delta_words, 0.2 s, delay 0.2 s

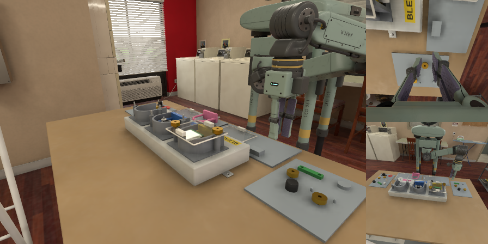R 231 205 480, 0 100 0, 80 0 61, 24. Base. Camera 309, -1 34 94, 100 3 0

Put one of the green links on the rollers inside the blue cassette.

R right 67 down 39 near 35 cw 3 B500500500
